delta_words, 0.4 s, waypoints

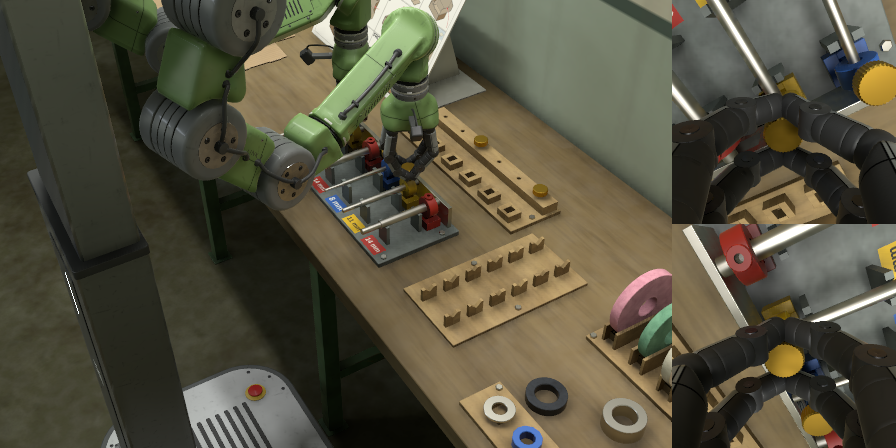R 83 912 1209, 0 100 0, -100 0 -10, 0, tips 19 -4 146, 18 5 146, -18 5 145, -18 -4 146. L -8 911 1379, -1 100 0, 4 0 100, 0, tips 19 3 146, 18 -6 146, -18 -5 146, -18 5 147. Base. Camera 1001, -3 65 76, 100 4 0

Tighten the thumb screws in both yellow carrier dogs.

R up 1 cw 54t500525485i500465475m500467478r500534477 L left 1 up 1 cw 55t499476485i500535476m500535476r500464475 B500500500
